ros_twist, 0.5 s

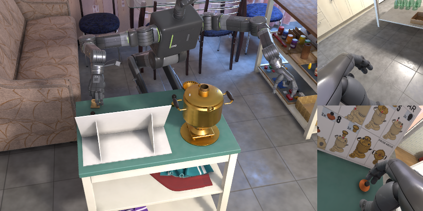R 385 -610 843, 2 4 -100, 84 -54 0, 42, tips 15 18 124, 24 76 125, 6 75 125, -10 40 66, -21 39 59. L 779 248 858, 27 -27 -92, -70 -71 0, 72, tips 15 -3 124, 24 -90 125, 6 -90 126, -10 -40 66, -21 -39 59. Base. Camera 1793 -1008 1975, -69 36 -63, 46 89 0

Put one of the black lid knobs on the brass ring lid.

right_twist: {linear: {x: -0.069, y: -0.082, z: -0.079}, angular: {x: -0.06, y: 0.04, z: 0.06}}
right_gripper: {position: 0.042}
right_thumb: {thumb_x: 0.000, thumb_y: 0.000, thumb_z: 0.000}
right_index: {index_x: 0.000, index_y: 0.000, index_z: 0.000}
right_middle: {middle_x: 0.000, middle_y: 0.000, middle_z: 0.000}
right_ring: {ring_x: 0.000, ring_y: 0.000, ring_z: 0.000}
right_little: {little_x: 0.000, little_y: 0.000, little_z: 0.000}
left_twist: {linear: {x: 0.000, y: 0.000, z: 0.000}, angular: {x: 0.00, y: 0.00, z: 0.00}}
left_gripper: {position: 0.073}
left_thumb: {thumb_x: 0.000, thumb_y: 0.000, thumb_z: 0.000}
left_index: {index_x: 0.000, index_y: 0.000, index_z: 0.000}
left_middle: {middle_x: 0.000, middle_y: 0.000, middle_z: 0.000}
left_ring: {ring_x: 0.000, ring_y: 0.000, ring_z: 0.000}
left_little: {little_x: 0.000, little_y: 0.000, little_z: 0.000}
cmd_vel: {linear: {x: 0.000, y: 0.000}, angular: {z: 0.000}}
